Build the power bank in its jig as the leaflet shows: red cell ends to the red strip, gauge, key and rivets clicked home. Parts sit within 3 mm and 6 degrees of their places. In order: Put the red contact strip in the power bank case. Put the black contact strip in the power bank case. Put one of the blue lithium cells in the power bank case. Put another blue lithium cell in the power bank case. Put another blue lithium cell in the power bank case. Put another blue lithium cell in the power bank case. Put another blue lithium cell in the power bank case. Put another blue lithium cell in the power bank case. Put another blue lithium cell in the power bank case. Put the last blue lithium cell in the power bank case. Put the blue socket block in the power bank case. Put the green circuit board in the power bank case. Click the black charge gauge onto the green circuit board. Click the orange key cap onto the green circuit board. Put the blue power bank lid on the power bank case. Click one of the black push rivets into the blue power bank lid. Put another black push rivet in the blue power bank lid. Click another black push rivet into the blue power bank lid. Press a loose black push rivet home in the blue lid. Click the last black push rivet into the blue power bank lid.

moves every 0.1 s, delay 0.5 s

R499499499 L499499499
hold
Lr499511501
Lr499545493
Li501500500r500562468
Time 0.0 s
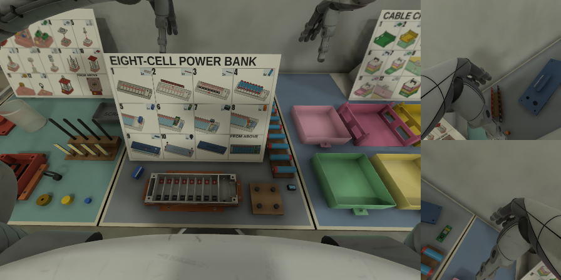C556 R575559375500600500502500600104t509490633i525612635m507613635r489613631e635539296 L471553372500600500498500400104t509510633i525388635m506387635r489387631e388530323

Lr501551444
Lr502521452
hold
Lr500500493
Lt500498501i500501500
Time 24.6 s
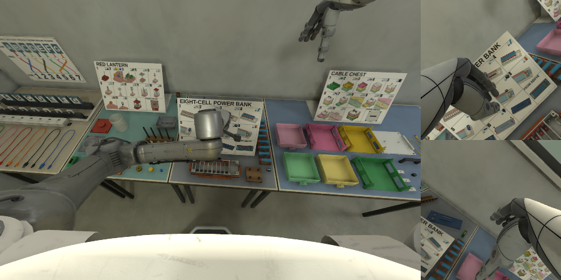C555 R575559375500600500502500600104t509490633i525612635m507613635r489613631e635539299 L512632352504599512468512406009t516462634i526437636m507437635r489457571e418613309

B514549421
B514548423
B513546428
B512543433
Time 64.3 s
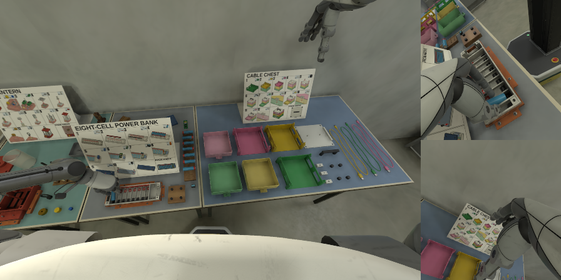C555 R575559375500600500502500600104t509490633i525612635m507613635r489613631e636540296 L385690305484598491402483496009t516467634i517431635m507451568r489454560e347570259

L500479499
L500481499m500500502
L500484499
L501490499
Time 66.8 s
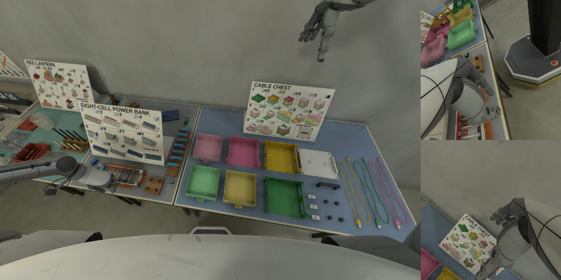C555 R575559375500600500502500600104t509490633i525612635m507613635r489613631e633540294 L385678305483598491402483496012t515470634i516429635m507453580r489456571e342562258

hold
hold
hold
hold
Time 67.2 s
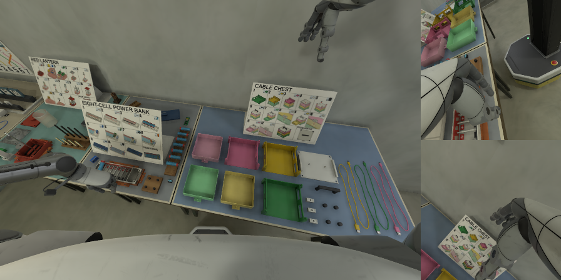C555 R575559375500600500502500600104t509490633i525612635m507613635r489613631e636540296 L385679305483598491402483496012t515470634i516429635m507453580r489456571e345562257

hold
L508499504500496499500
L518499509501490499500
L530499515502484499500
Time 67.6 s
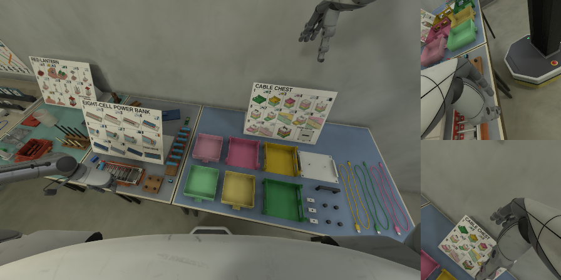C555 R575559375500600500502500600104t509490633i525612635m507613635r489613631e635540296 L385679305483598491402483496012t515470634i516429635m507453580r489456571e345562257

L539499520502479498500
L547499525503475497500
L551499527504473497500
L553500526505473497500
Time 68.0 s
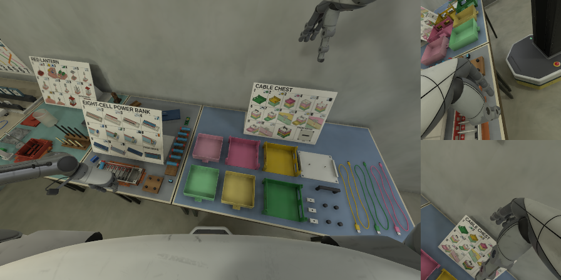C555 R575559375500600500502500600104t509490633i525612635m507613635r489613631e636540296 L388679307485598490402484491012t515470634i516429635m507453580r489456571e345562257

L552500525505473498500e520567481
L550500526505472498500e530576479
L549500527506472499500
L548501527506472500500
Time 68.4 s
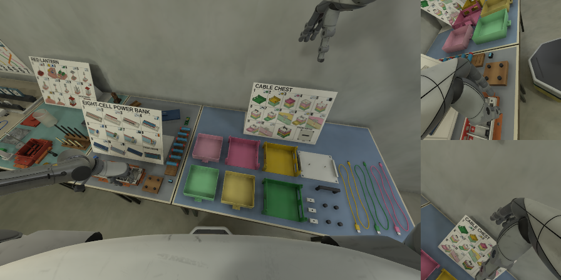C555 R575559375500600500502500600104t509490633i525612635m507613635r489613631e636540296 L405679316491599488409487460012t515470634i516429635m507453580r489456571e346569259

L547502526505473500500
L544503524505475500500
L540504522505477501500
L529506516504482502500
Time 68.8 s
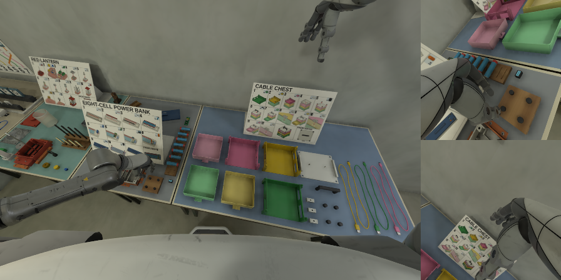C555 R575559375500600500502500600104t509490633i525612635m507613635r489613631e636540296 L427679328498600491432492427013t515470634i516429635m507453580r489456571e354595253

L518507511503488501500
L508505505502494501500
hold
hold
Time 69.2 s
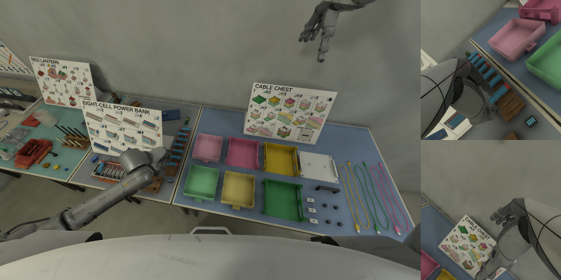C555 R575559375500600500502500600104t509490633i525612635m507613635r489613631e635540296 L447681339501600497465498406012t515470634i516429635m507453580r489456571e377624250

L499500499500500500500
L498500500
L492502503500502500500
L486505505500504499500
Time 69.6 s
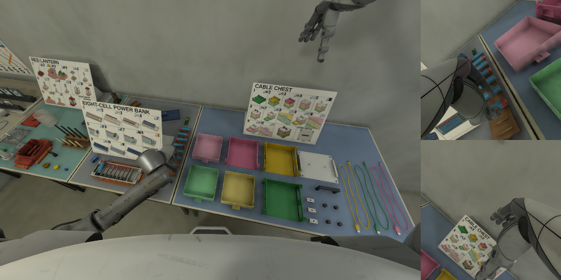C555 R575559375500600500502500600104t509490633i525612635m507613635r489613631e635540296 L454683344500600500480500402013t515470634i516429635m507453580r489456571e392635250

L489511504
L495516501
L499516499
L499511498
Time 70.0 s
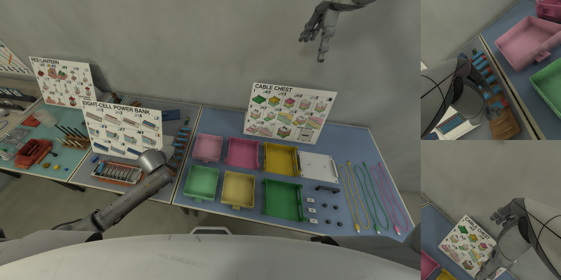C555 R575559375500600500502500600104t509490633i525612635m507613635r489613631e635540296 L453683344500600500480500402013t515470634i516429635m507453580r489456571e393635250

L500505498
L500501499
hold
hold
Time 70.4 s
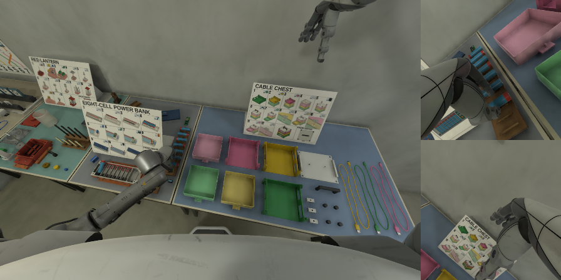C555 R575559375500600500502500600104t509490633i525612635m507613635r489613631e636540296 L450689346501600500476500403013t515470634i516429635m507453580r489456571e391633250

Lt500498500i500503500
Lt500497500i500504500
Li500505500
Lt500497500i500505500
Li500505500
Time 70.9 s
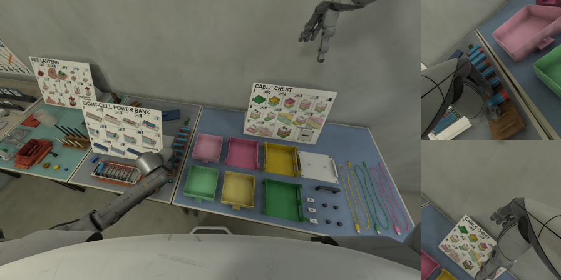C555 R575559375500600500502500600104t509490633i525612635m507613635r489613631e635540296 L450691346500600500477500403013t515470634i516429635m507453580r489456571e391634250

Lt500501500i500501499
Lt500495499i501507498m500500499r500500499
Lt501488497i502513496m500500496r500500497
Lt502483495i503516494
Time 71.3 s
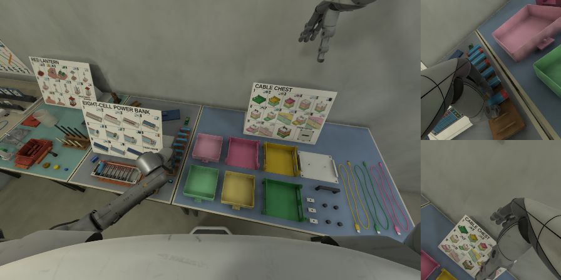C555 R575559375500600500502500600104t509490633i525612635m507613635r489613631e635540296 L450691346501600500477500403008t516467634i517433635m507453580r489456571e391634250

Lt501485495m500500497r500500497
Lt502483495i503516494m500500497r500500497
Lt501484495m500500497r500500497
Lt501484495m500500497r500499497
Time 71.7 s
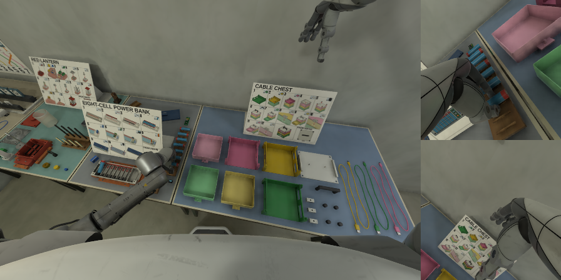C555 R575559375500600500502500600104t509490633i525612635m507613635r489613631e635540296 L450691346501600500477500403006t516466634i517436635m507453580r489456571e391634250

Lt501484495m500500497r500499497
Lt501484495m500500497r500499497
L499496499t501484495m500500497r500499497
L499490499t502484495m500500497e494497506
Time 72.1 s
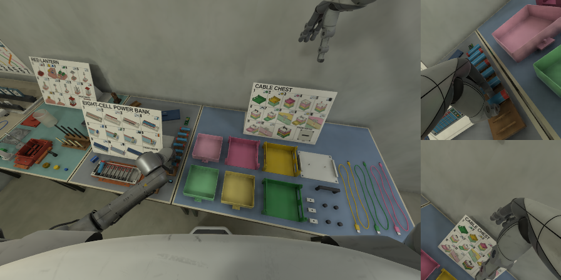C555 R575559375500600500502500600104t509490633i525612635m507613635r489613631e635540296 L450691346501600500477500403005t516465634i518436635m507452575r489456567e391634250

L499484498500498500500t502484495m500499497r500499498
L498480497501495500500t502484495
L487480495502488500500
L468483492502479500500
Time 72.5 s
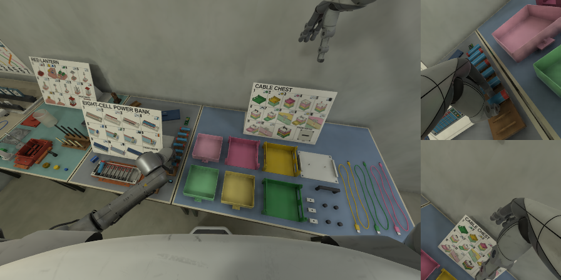C555 R575559375500600500502500600104t509490633i525612635m507613635r489613631e635540296 L450691345501600500477500403005t516465634i518436635m507452571r489455563e392634250

L452487492503472500500
L443492492503469501500e508505473
L440496493503469502500e509504478
L440497494503469502500e510504483
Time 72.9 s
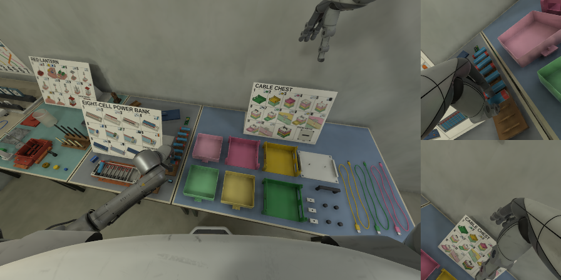C555 R575559375500600500502500600104t509490633i525612635m507613635r489613631e635539296 L449684345501600501482501402005t516465634i518436635m507451568r489454560e390633249

L440499494503470503500e511505488
L440500494503470503500e511505494
L441500494503470503500e511506500
L441501494502471504500e510505506
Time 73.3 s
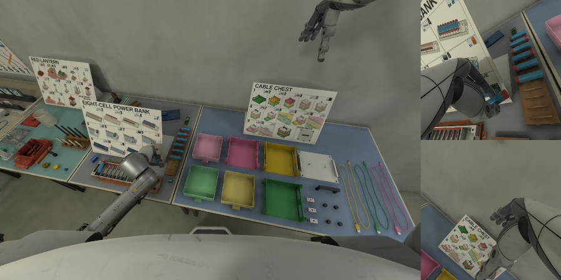C555 R575559375500600500502500600104t509490633i525612635m507613635r489613631e635540296 L431679343500600504518504402005t516465634i518436635m507451568r489454560e392635238

L442503495501472504500e509505511
L444503495501472504500e507504516
L447505495501473504500e506503519
L450507496501475504500e505502521
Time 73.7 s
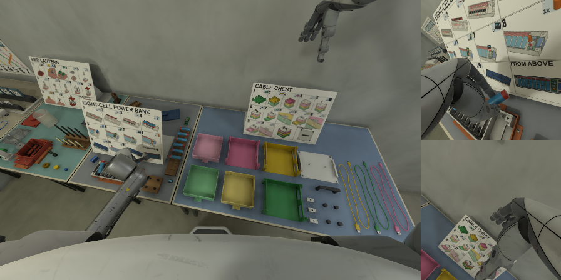C555 R575559375500600500502500600104t509490633i525612635m507613635r489613631e635540296 L402679341495600508563509423005t516465634i518436635m507451568r489454560e396637231

L460510497501480503500e503501520
L474511498500487502500
L486509498500493502500
L495504498
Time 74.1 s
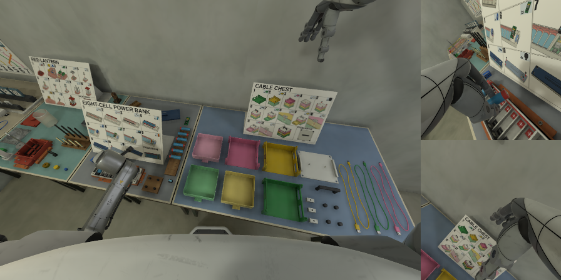C555 R575559375500600500502500600104t509490633i525612635m507613635r489613631e635540296 L377680339488599507588514455005t516465634i518436635m507451568r489454560e399639234

hold
hold
hold
L499504500505499499500
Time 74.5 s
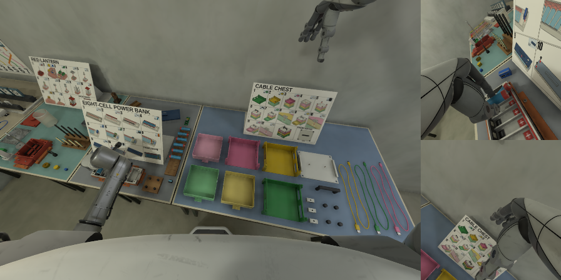C555 R575559375500600500502500600104t509490633i525612635m507613635r489613631e636540296 L362685338484599504596517479005t516465634i518436635m507451568r489454560e401639241

L499507499509499498500
L499507498508499498500
L499504498506500499500
L499502498500500500500
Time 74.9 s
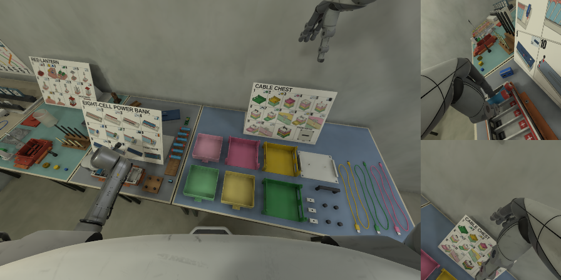C555 R575559375500600500502500600104t509490633i525612635m507613635r489613631e635540296 L362685338483598504596518480005t516465634i518436635m507451568r489454560e401639242

L500502498495500501500
L500502500493500502500t504483495i502515495
L499503501492500502500
L499504501
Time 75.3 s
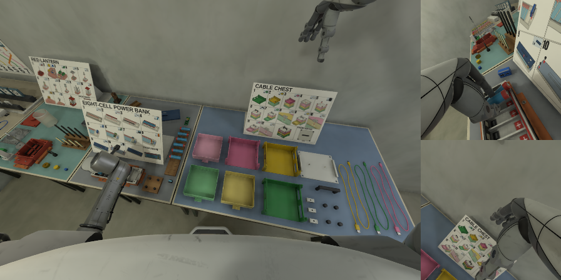C555 R575559375500600500502500600104t509490633i525612635m507613635r489613631e635540296 L361688338485598513597517483005t516465634i518437635m507451568r489454560e402640239

L499505500498500500500
Lt505482494i501512496
L498503500
Lt505481494
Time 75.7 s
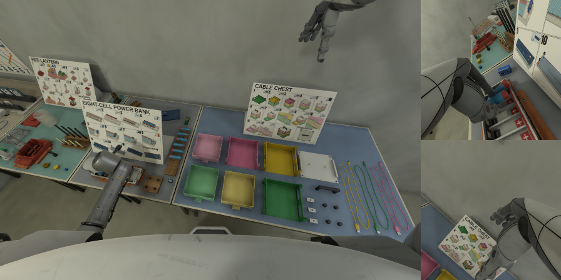C555 R575559375500600500502500600104t509490633i525612635m507613635r489613631e635540296 L361689338483598507597518481005t516466634i518437635m507451567r489454560e402640240

Lt505481494
Lt505481494i502511496
Lt504486496i501508497
Lt501495499i500503499
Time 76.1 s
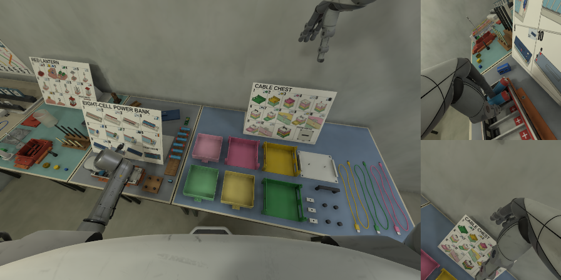C555 R575559375500600500502500600104t509490633i525612635m507613635r489613631e635540296 L361690338482598503596518481006t516467634i518438635m507451567r489454560e402640243

Lt500501500i500499500
L498502500
hold
Lt500499500i499496501
Lt500500499i499494501
Lt500501499i499491501
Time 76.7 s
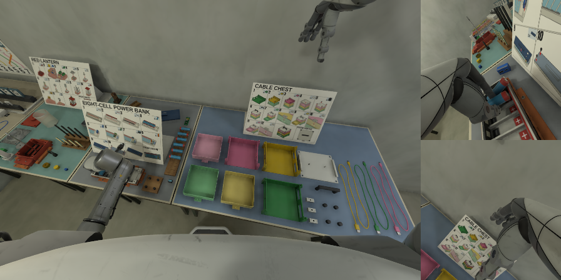C555 R575559375500600500502500600104t509490633i525612635m507613635r489613631e635540296 L361690338482598503596518481007t515468634i517439634m507451567r489454560e402640243

Li499490501
Li498489502
L498500500t500499500i498488503
L498494500i498488503
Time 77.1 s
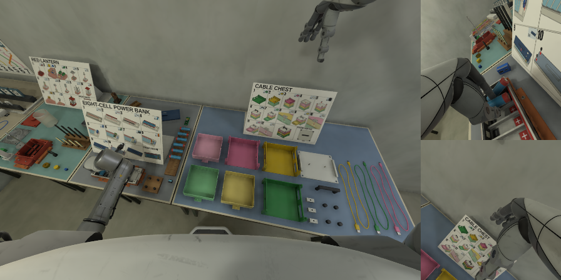C555 R575559375500600500502500600104t509490633i525612635m507613635r489613631e635540296 L361690338482598503597518481010t515472635i518440634m507451567r489454560e402640243

L498486501500500499500i498487503
L498481505500500497500i498489502e493497508
L500480511499500496500t500499500i500497500m500500502r500501503
L502486520498500493500i500503500m500501506r500502506
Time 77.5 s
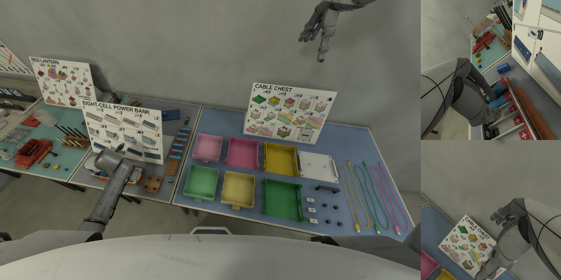C555 R575559375500600500502500600104t509490633i525612635m507613635r489613631e635540296 L361690338482598503597518481011t515472634i518439633m507451567r489454560e402640243

L503494527498500490500t500499500i501504500m500501506r500503507
L503497526498500490500r500501506
L502498519499500493500t500499500m500502505r500500505
L501498509500500496500
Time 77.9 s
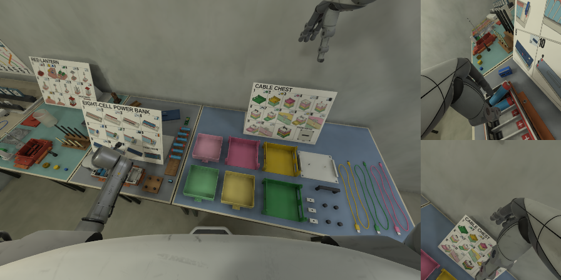C555 R575559375500600500502500600104t509490633i525612635m507613635r489613631e635540296 L362686338484599503597517481016t515472634i516427636m507451567r489454560e401639244

Lm499501504
hold
Lm500499502
L500501500
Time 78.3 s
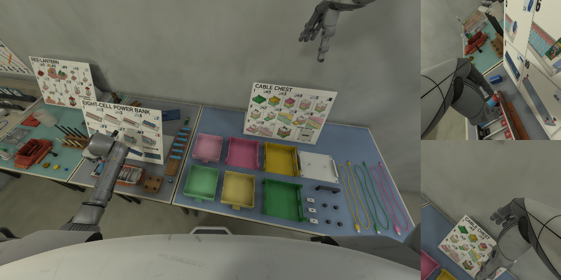C555 R575559375500600500502500600104t509490633i525612635m507613635r489613631e635540296 L363682349497600500598503481014t515471634i516429636m507453573r489457568e401638256

L500507500
L500512499m500499501
L499511496500500501500
L499508494
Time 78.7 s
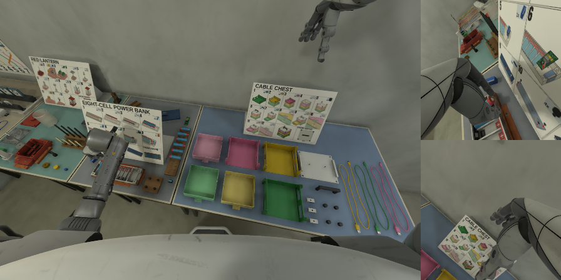C555 R575559375500600500502500600104t509490633i525612635m507613635r489613631e636540296 L364681351500600500598500481012t515470634i517429636m507455578r489456571e401637258

L499505493
L499503493
L499502493
L499501494
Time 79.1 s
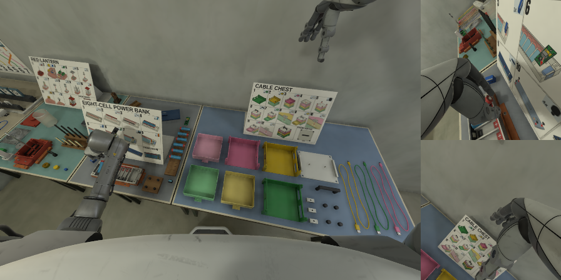C555 R575559375500600500502500600104t509490633i525612635m507613635r489613631e635540296 L364684352500600500598500481012t515470634i517429636m507454579r489456571e402637258

L499501495
L499501495e496499497
hold
hold
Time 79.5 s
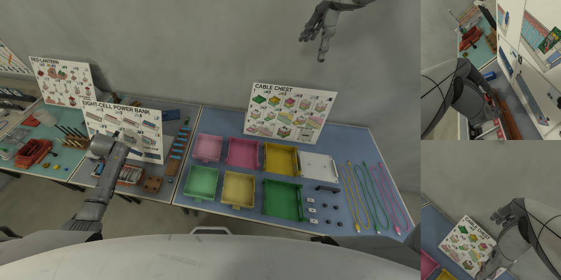C555 R575559375500600500502500600104t509490633i525612635m507613635r489613631e635540296 L363687350499600500598500481013t515470634i517429636m507453580r489456571e402638256

hold
L500495500
L501491501
L504487494
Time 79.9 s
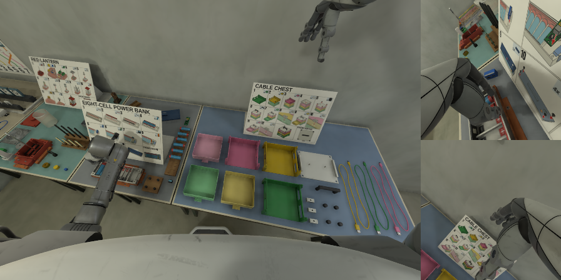C555 R575559375500600500502500600104t509490633i525612635m507613635r489613631e635540296 L363688347500600500598500481013t515470634i517429636m507453580r489456571e401638254

L507485486
L507488483
L507492485
L505497491
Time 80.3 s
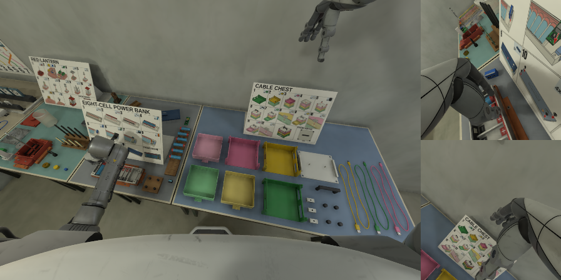C555 R575559375500600500502500600104t509490633i525612635m507613635r489613631e635540296 L363687347499600500598500481013t515470634i517429636m507453580r489456571e401638254

L501499496
hold
hold
L500494499
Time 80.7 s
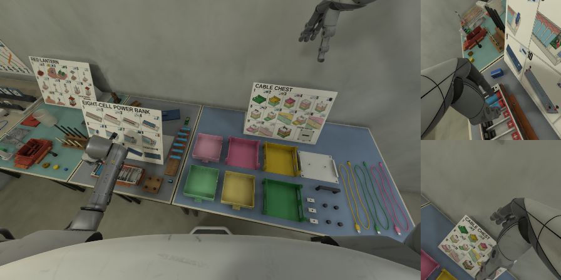C555 R575559375500600500502500600104t509490633i525612635m507613635r489613631e635540296 L365682343499600500598501481013t515470634i517429636m507453580r489456571e401639250

L500490499
L500492499
hold
hold
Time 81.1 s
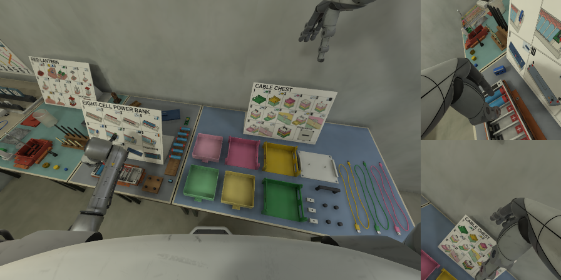C555 R575559375500600500502500600104t509490633i525612635m507613635r489613631e635540296 L366681341499600500598501481013t515470634i517429636m507453580r489456571e402639248

hold
B497496497
B490487491
B481475482
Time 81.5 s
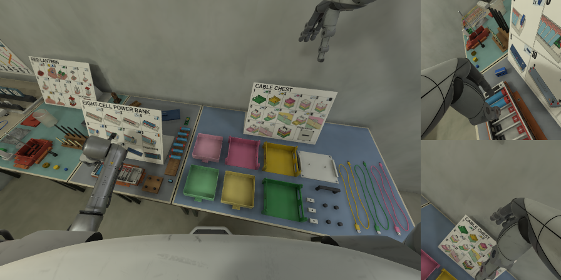C555 R575559375500600500502500600104t509490633i525612635m507613635r489613631e635540296 L366679341499600500598501481013t515470634i517429636m507453580r489456571e402639248

B473465475
B469460472
B471462473
B477470478
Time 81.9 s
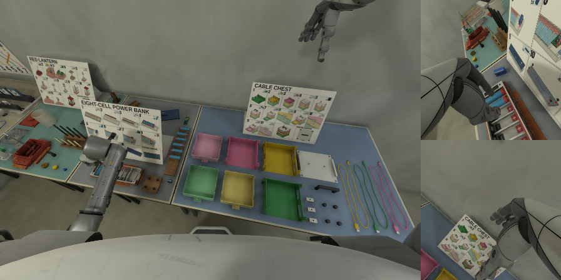C556 R575559375500600500502500600104t509490633i525612635m507613635r489613631e636540295 L367679340500600500598500481013t515470634i517429636m507453580r489456571e402639247

B486482486
hold
hold
hold
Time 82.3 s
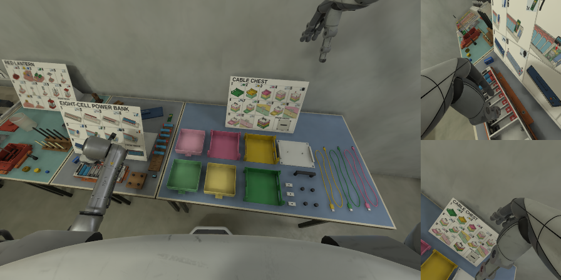C555 R575559374500600500502500600104t509490633i525612635m507613635r489613631e632539298 L366678340499600500598501481013t515470634i517429636m507453580r489456571e398639248

hold
hold
hold
hold
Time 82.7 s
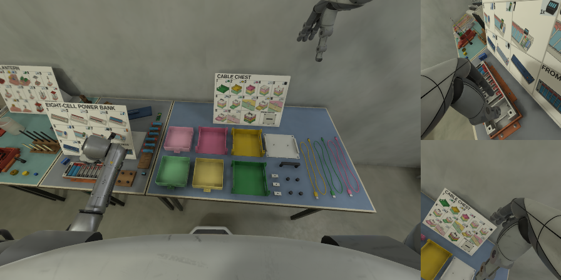C555 R574559376500600500502500600104t509490633i525612635m507613635r489613631e634540298 L365679341499600500598501481013t515470634i517429636m507453580r489456571e400639249

hold
hold
hold
Le491496500
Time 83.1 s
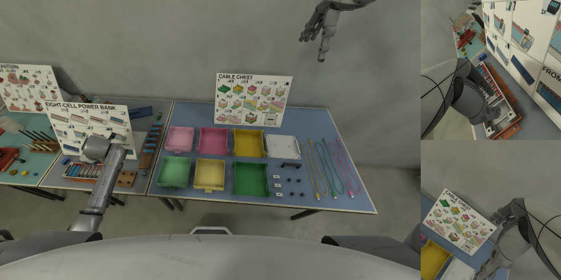C555 R575559375500600500502500600104t509490633i525612635m507613635r489613631e635539296 L366678341499600500598501481013t515470634i517429636m507453580r489456571e401639248

Le471487498
L500499499e457478498
L499499500e453472501
Le453468504
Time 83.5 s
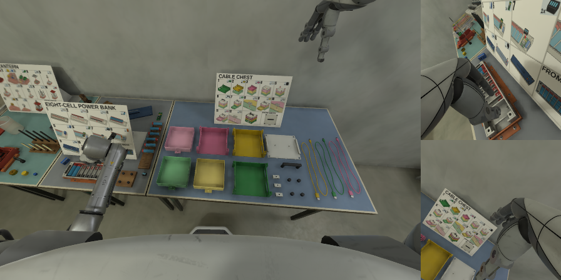C556 R575559375500600500502500600104t509490633i525612635m507613635r489613631e636540295 L366679341500600500598500481013t515470634i517429636m507453580r489456571e402639248

Le456465507
Le459463511
Le462461514
Le466460517
